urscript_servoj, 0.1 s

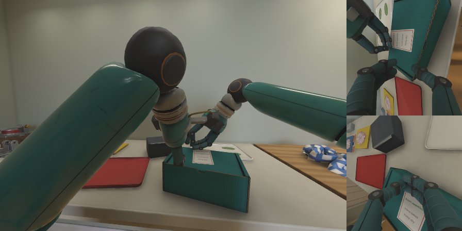R joints 67 24 -24 67 64 -80 114, 625 -31 110, 25 55 -80, 25 -83 -49, 0, tips 0 -5 145, 12 4 146, -12 3 145. L joints 49 9 -30 116 6 -106 43, 504 12 139, 69 -13 -71, -72 3 -70, 29, tips 0 24 145, 12 -23 146, -12 -23 146. Torso joints 485. Base. Camera 200 8 256, 99 9 -9, 9 -100 0
servoj([1.1612, 0.4107, -0.4268, 1.1638, 1.1213, -1.3981, 1.9835]) # right
rq_move(255) # right
set_thumb([0.000, -0.005, 0.145]) # right
set_index([0.012, 0.004, 0.146]) # right
set_middle([-0.012, 0.003, 0.145]) # right
servoj([0.8504, 0.1618, -0.5277, 2.0209, 0.1052, -1.8449, 0.7565]) # left
rq_move(196) # left
set_thumb([0.000, 0.024, 0.145]) # left
set_index([0.012, -0.023, 0.146]) # left
set_middle([-0.012, -0.023, 0.146]) # left
set_torso([0.485])
set_base([0.000, 0.000, 0.0000])

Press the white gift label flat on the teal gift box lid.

servoj([1.1603, 0.4097, -0.4274, 1.1610, 1.1207, -1.3964, 1.9816]) # right
set_thumb([0.000, -0.002, 0.144]) # right
set_index([0.012, 0.002, 0.146]) # right
set_middle([-0.012, 0.003, 0.146]) # right
servoj([0.8143, 0.2837, -0.4211, 2.0788, 0.3424, -1.7341, 0.5352]) # left
rq_move(195) # left
set_base([0.000, 0.000, -0.0001])
